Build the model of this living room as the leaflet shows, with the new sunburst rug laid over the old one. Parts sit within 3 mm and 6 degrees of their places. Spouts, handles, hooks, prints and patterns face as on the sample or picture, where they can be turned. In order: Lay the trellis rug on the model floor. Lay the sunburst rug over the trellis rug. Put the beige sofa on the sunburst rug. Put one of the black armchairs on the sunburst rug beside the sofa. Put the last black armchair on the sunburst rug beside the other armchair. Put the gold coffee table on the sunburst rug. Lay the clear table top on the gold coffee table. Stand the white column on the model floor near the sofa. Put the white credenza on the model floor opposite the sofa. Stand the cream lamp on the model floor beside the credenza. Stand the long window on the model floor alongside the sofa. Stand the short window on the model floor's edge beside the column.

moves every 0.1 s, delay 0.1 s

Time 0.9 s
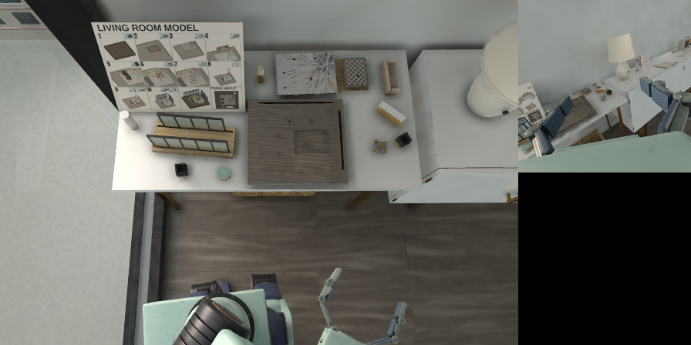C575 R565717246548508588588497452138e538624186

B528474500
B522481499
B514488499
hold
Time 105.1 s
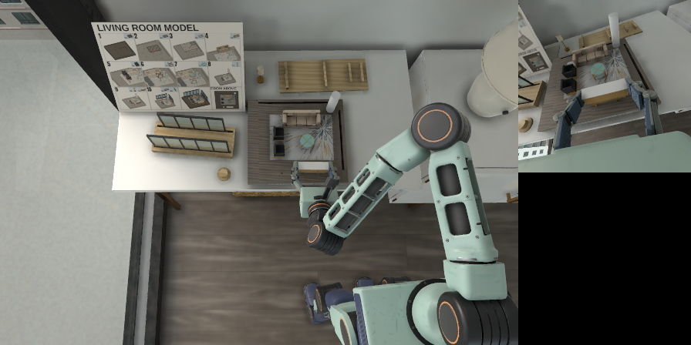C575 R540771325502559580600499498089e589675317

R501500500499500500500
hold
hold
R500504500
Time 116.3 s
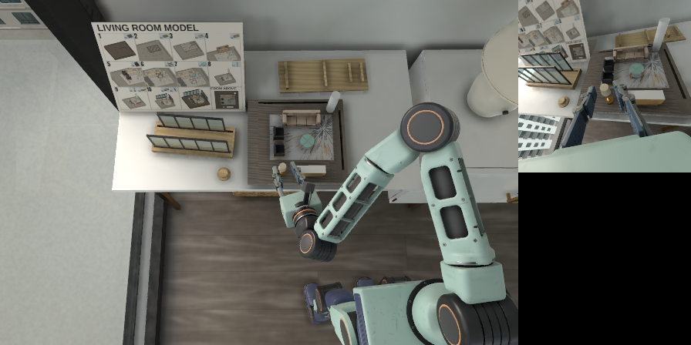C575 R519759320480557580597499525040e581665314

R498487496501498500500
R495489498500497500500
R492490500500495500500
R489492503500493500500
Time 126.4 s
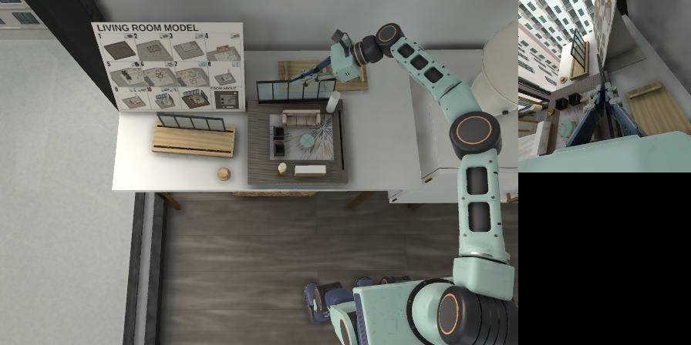C575 R531757389420560494502513599005e618686316

R500499489509499501500
R497499491507499500500
R495500494504500500500
R497504497501500502500
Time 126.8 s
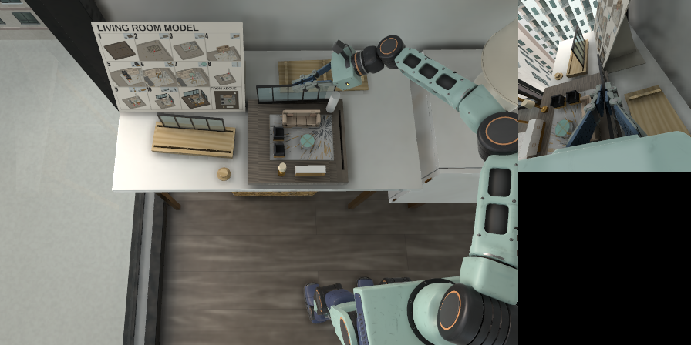C575 R531757386420560500501501600005e625682314

R502507499500499505500
R505508501500499506500
R505507500500500505500
R504506500500500503500
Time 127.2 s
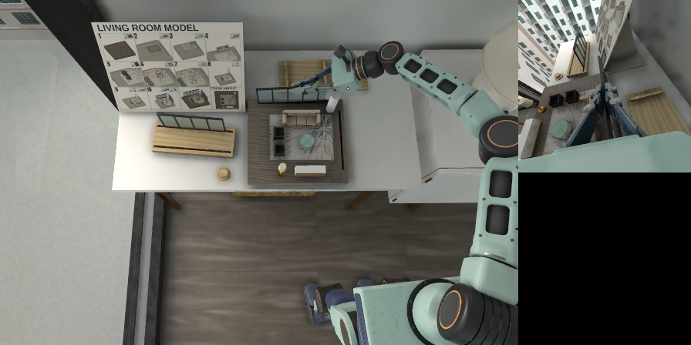C575 R532760385416555500500500600005e628688313

R503505500500500502500
hold
hold
R500501500
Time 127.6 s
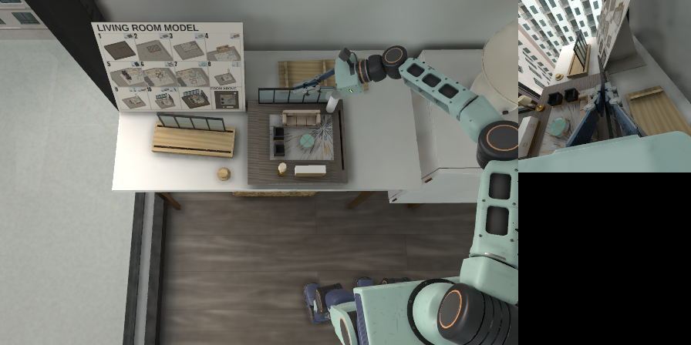C575 R533761385415552500500500600005e628690312

hold
R500501500500500499516
hold
hold
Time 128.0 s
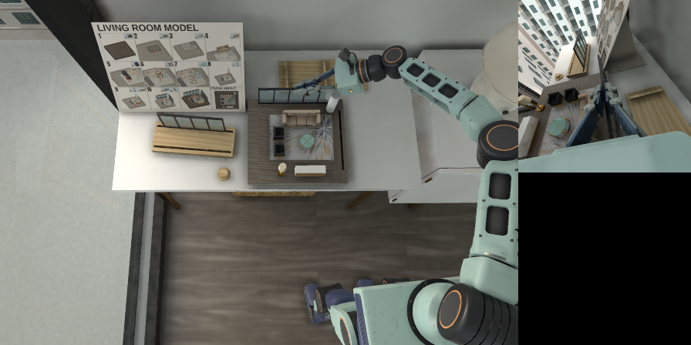C575 R533762385415553500500500600014e628690312

hold
R500499500
R503494500
R506489500
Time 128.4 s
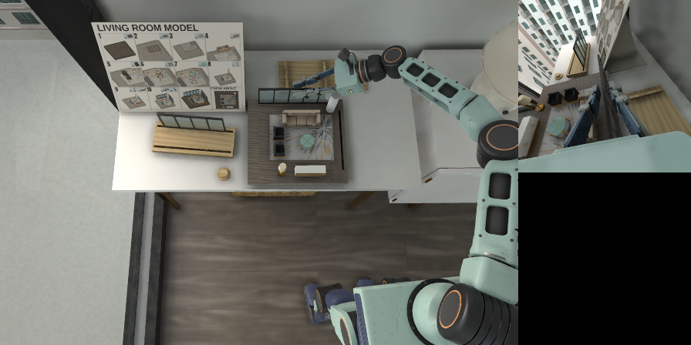C575 R533761385415553500500500600022e628690313

R510482500
R512478500
R510479500
R506483500
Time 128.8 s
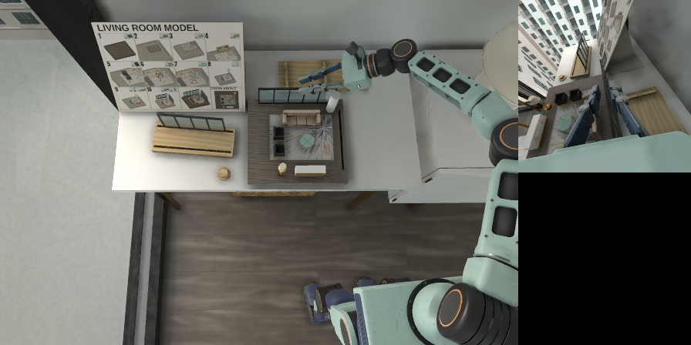C575 R538752385415553501501499600022e633683311

R501485500
R498487499
R498489500
R499492500
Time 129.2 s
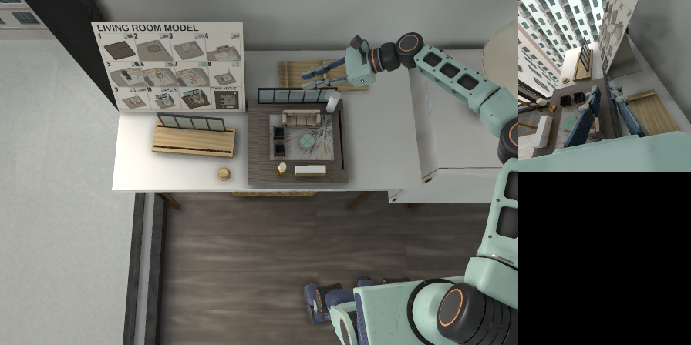C575 R537747385415553501500500600022e633679311

R500496500
R500498500
hold
hold
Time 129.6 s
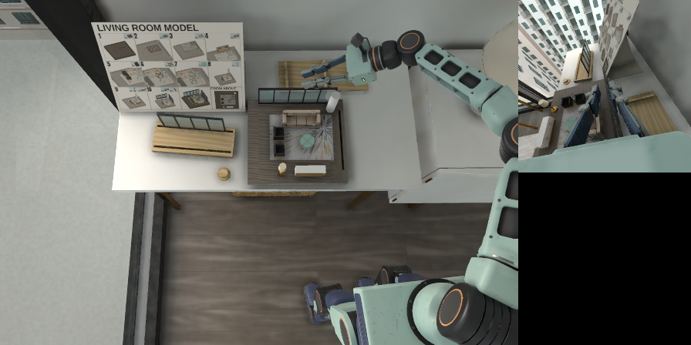C575 R537745385415553501500500600022e634678311

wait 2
B499503500
B497509500
B496515500
B494521500
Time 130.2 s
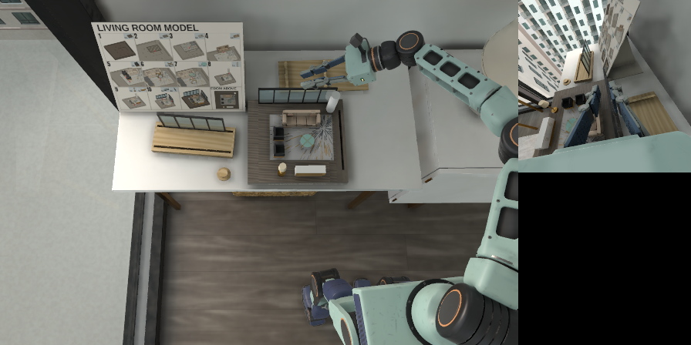C575 R535745384415553500500500600022e630678309

B493526500
B491529500
B491532501
B490534501
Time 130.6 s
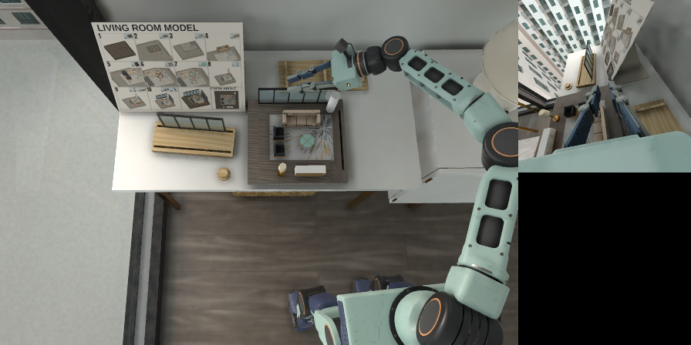C575 R524745380415553500500500600022e618678305

B490535500
B490535500
R500500500 B490533500
B491530500
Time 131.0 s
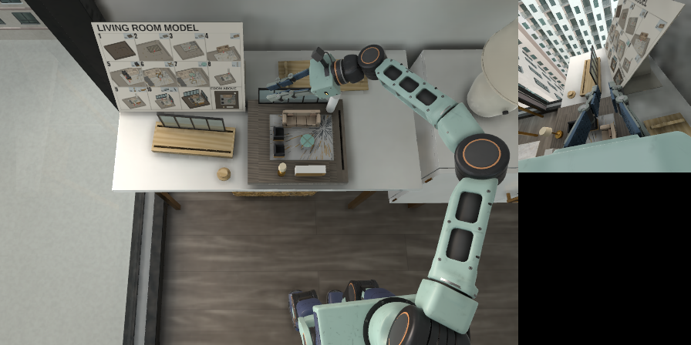C575 R509745374415553500500500600022e603678299

B492527500
B494522500
B495517500
B497511500
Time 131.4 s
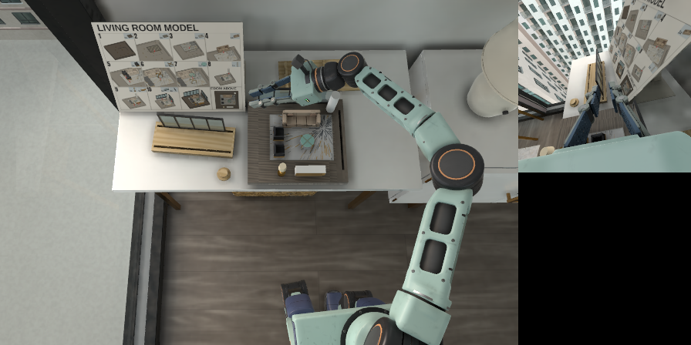C575 R498745369415553500500500600022e594678295

hold
hold
hold
hold
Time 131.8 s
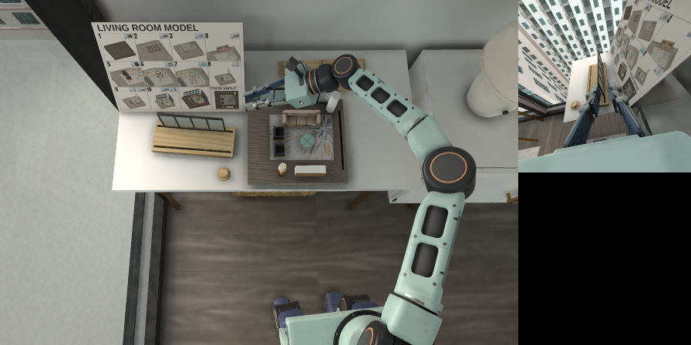C575 R497745369415553500500500600022e593678294

hold
R494489499
R486482497500501499504
R469486494500503498500
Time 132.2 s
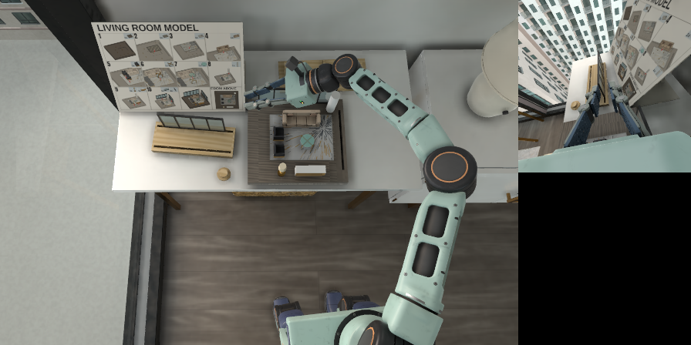C575 R496744369415553500500500600022e593677294

R454496492500504498506
R446507491500504498500
R446515492500504498500e472503509
R450522493500504499500
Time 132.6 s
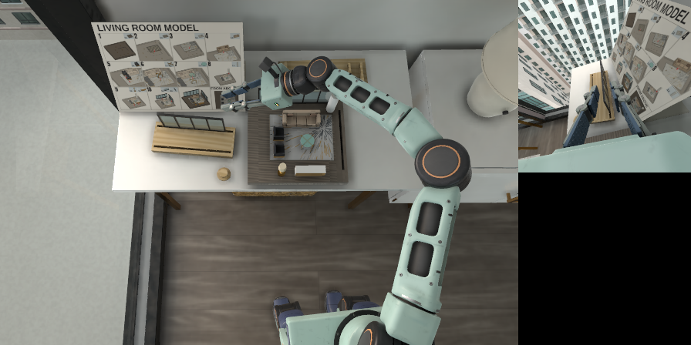C575 R475742365417556505506500600028e582672298

R455526495500503499500
R467525497500502499500
R479520499
R491511500
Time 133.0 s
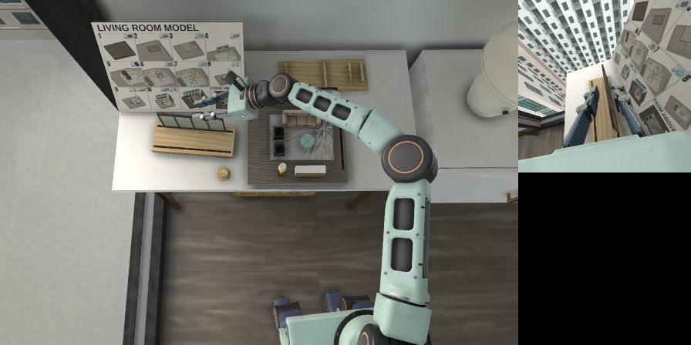C575 R459751363418557507509500600028e572676300

R498504501
hold
hold
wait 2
R501502500
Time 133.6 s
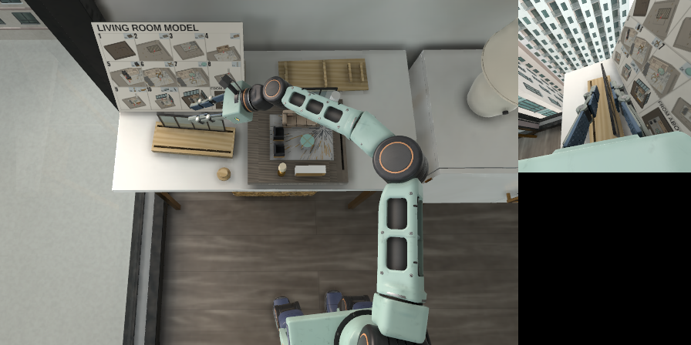C575 R456754364418557508509500600028e570678300

hold
hold
R500500500
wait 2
R497504500
R494510501
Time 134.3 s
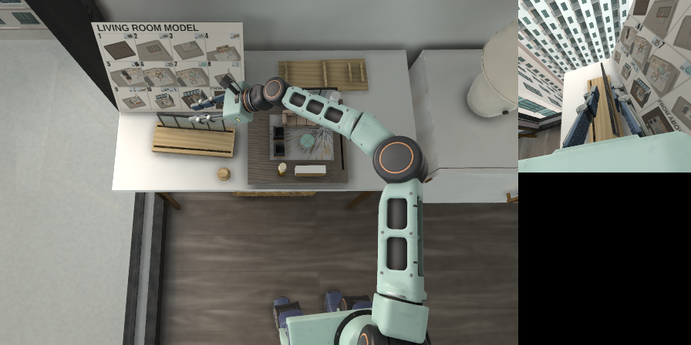C575 R457755364418557508509500600028e569679301

R491516501500501500500
R491518502
R491516501
R493513501
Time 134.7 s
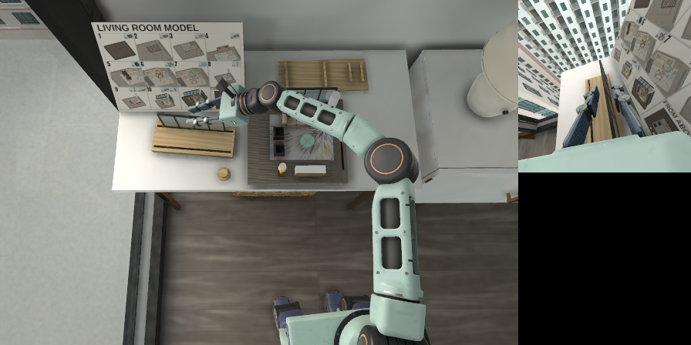C575 R453761364418557508510500600028e566683301

R496508500
hold
hold
R500500500500500500482
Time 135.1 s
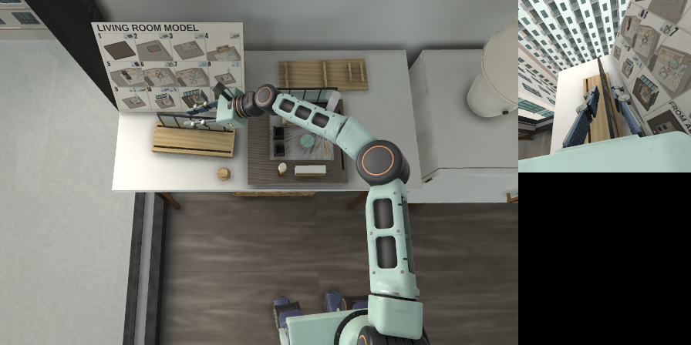C575 R451765364418557509510500599028e564686301

R500500500
hold
hold
R500500500500500500490
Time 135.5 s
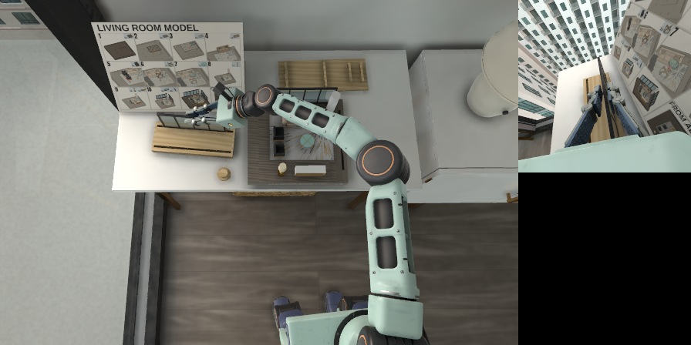C575 R451765364418557508510500599010e564686301

hold
hold
hold
hold
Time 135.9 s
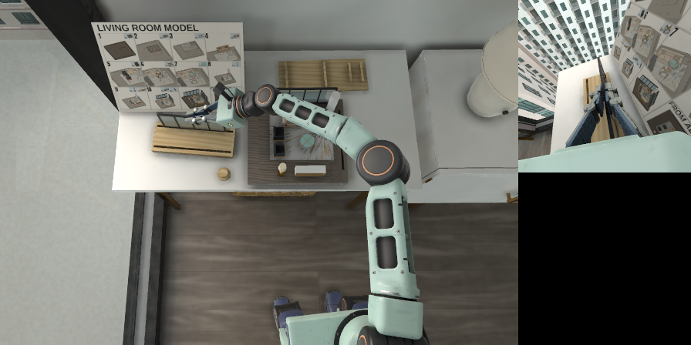C575 R451765364418557509510500599005e564686301

R500496500
R500489500
R500484500
R500483500
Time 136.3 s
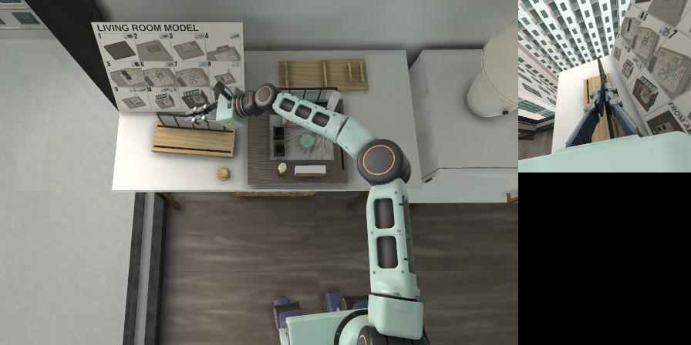C575 R451762364418557509510500599005e564683301

R500487501
R500494500
hold
hold
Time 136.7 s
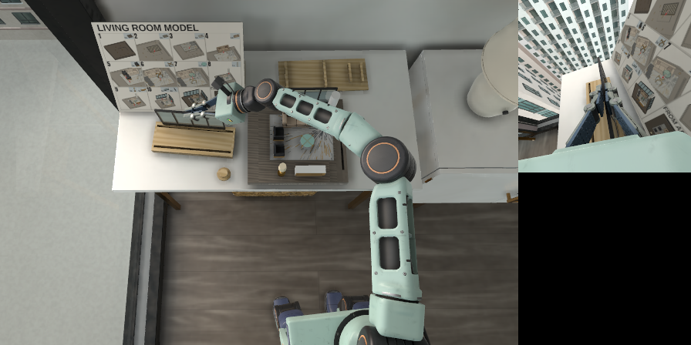C575 R451757364418557509510500599005e564681301

R501499499
R504491495
R510482489500501500500
R520473482500503500500
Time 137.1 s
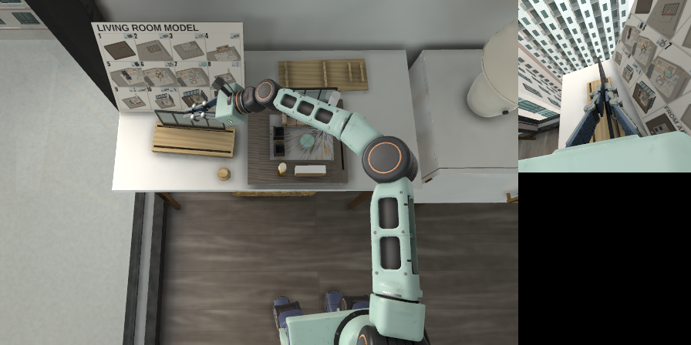C575 R452755363418557509510500599005e568676301

R529469476499504500500
R537469474499506500500e545461483
R542472474498509499500e546460477
R547477477498511499500e544463473
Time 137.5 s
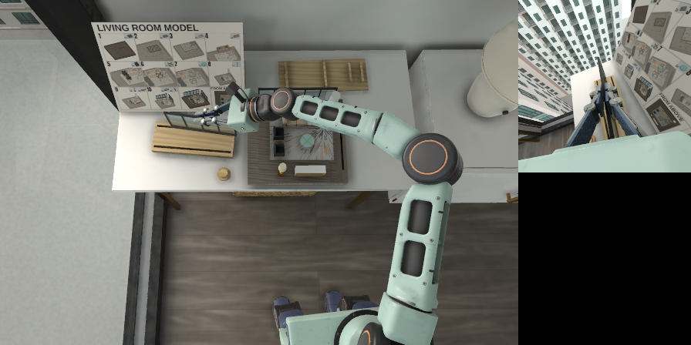C575 R466742353419557516520500598005e587659293

R550481479498513500500e542466470
R553485482497515500500
R555490484497516500500
R555493486497517500500
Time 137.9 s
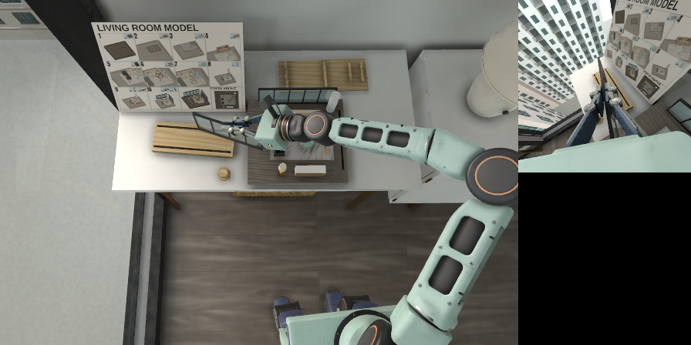C575 R485735345424558530538502593005e600648283

R556496488497518501500
R557499490497518501500
R557500492497519501500
R557503494497520500500e522489465
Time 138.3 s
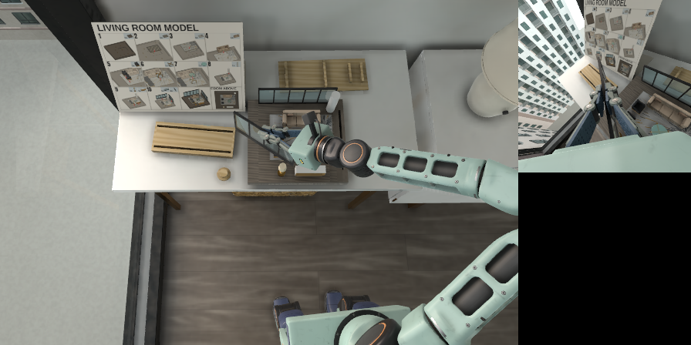C575 R510733339434559547561506579005e615640267

R558505495497521500500e519492467
R558508498497521501500e519497470
R558510500498522502500e517501473
R557512503498522502500e515505478
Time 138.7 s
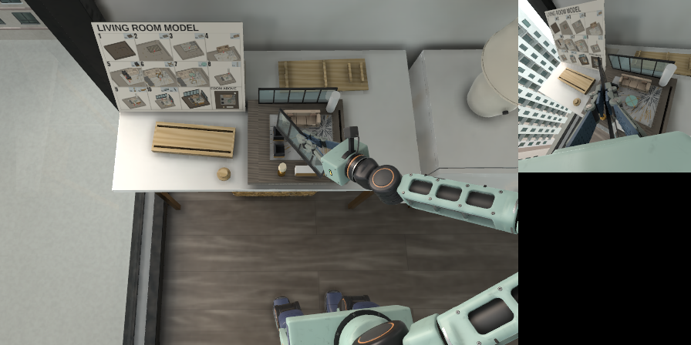C575 R535735336450560562582509556005e625638252

R557514505497523502500
R556518510497524502500
R551522515498524502500
R539525524498521502500
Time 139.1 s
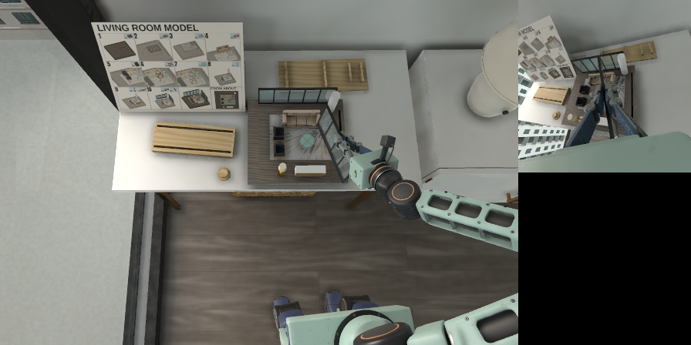C575 R563743339475561575597515521005e633644244

R526526531498518501500
R509521530499512500500
R496513524500506500500
R494505512
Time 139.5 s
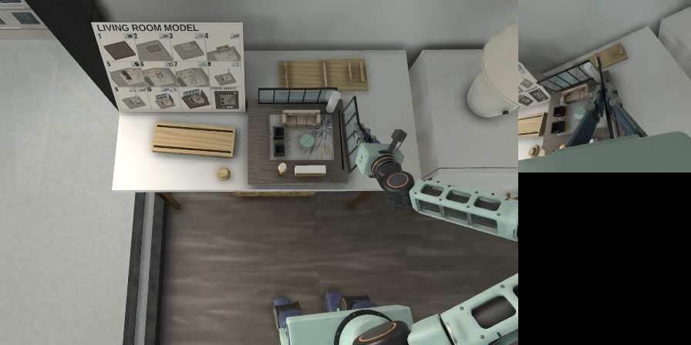C575 R571753350491563577599516498005e631653256

R497501504
hold
hold
R499504501
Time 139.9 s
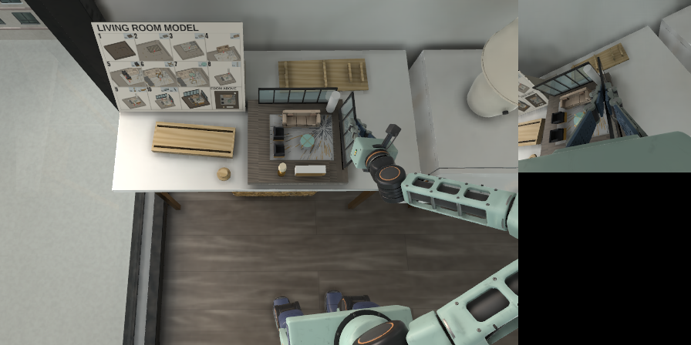C575 R570753353492562578599516497005e630654257

R499508501
R500508501
R500506500
R501504499
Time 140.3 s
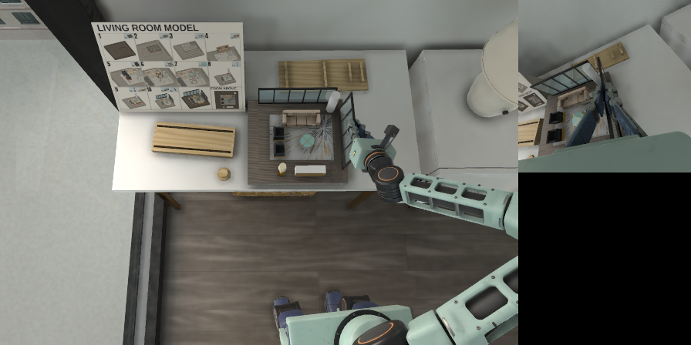C575 R570756353491562578599516498005e631657258

R503503499
R504502500
R503502500499500499500
R499502500499499495500
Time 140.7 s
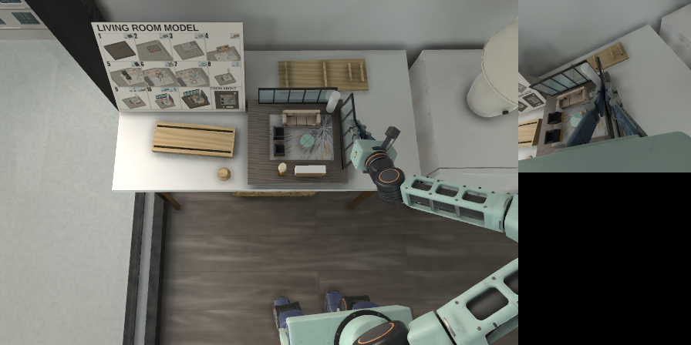C575 R571757353491562578599517498005e632658257

R493501500499499492500
R490500501499500490500
R490500501500499491500
R492500503500499494500
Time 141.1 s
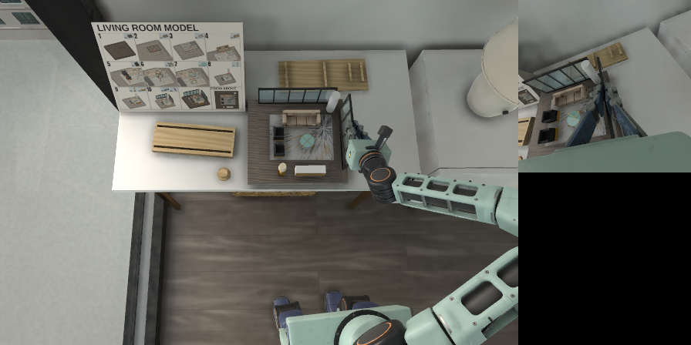C575 R568757353498563577600505499005e625654265

R495500505501499496500
R498503503503499498500
R500505499505500500500
R501507498506500501500
